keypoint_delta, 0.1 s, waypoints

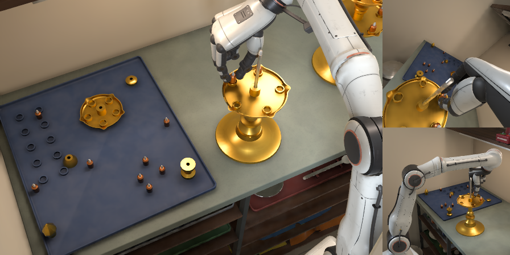R 93 958 820, -4 100 -6, -96 -6 -26, 3, tips 21 47 177, 23 79 178, 9 65 89, -14 61 80, -31 60 72. Base. Camera 1182, 0 82 57, 100 1 0

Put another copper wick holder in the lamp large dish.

R499500498498500499506500501t501512496i502488496m500500500r500500500l501499500 B500500500
